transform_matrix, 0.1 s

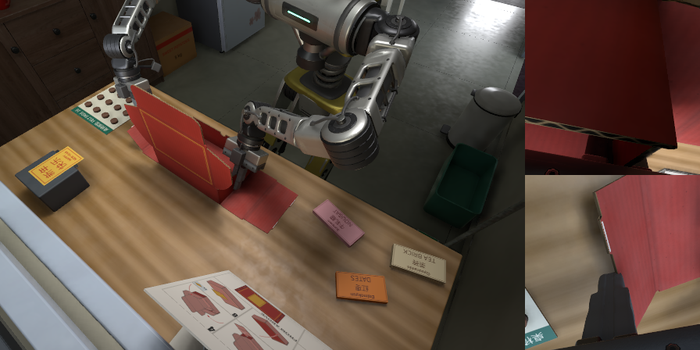R 476 -286 62, 11 22 -97, -19 96 19, 0. L 408 88 19, 49 10 -86, -19 98 0, 3. Base. Camera 687 497 699, -41 -45 -79, -74 67 1
right matrix: -0.977 -0.185 0.108 0.476 -0.159 0.963 0.217 -0.286 -0.144 0.194 -0.970 0.062; gripper: 0.000
left matrix: -0.848 -0.194 0.493 0.408 -0.170 0.981 0.095 0.088 -0.502 -0.003 -0.865 0.019; gripper: 0.003
base: 0.000 0.000 0.000

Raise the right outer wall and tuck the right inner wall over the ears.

right matrix: -0.980 -0.190 0.058 0.472 -0.160 0.929 0.334 -0.258 -0.117 0.318 -0.941 0.062
left matrix: -0.838 -0.195 0.510 0.412 -0.167 0.981 0.101 0.090 -0.520 0.000 -0.854 0.007; gripper: 0.000
base: 0.000 0.000 0.001
